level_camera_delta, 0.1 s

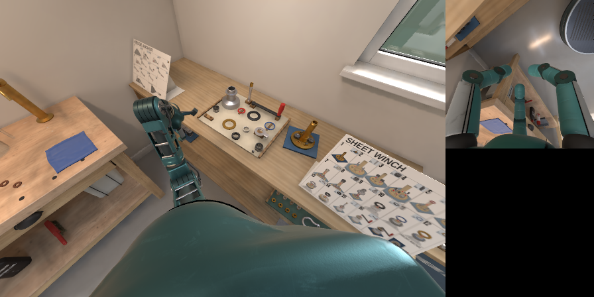R -201 496 410, -8 99 12, -20 10 -97, 32, tips 0 -24 153, 21 12 153, -21 12 152. Base. Camera 704, 0 83 56, 100 0 0

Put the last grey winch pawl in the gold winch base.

R503501500500502500499t500502500i499500499m501500500 B500500500
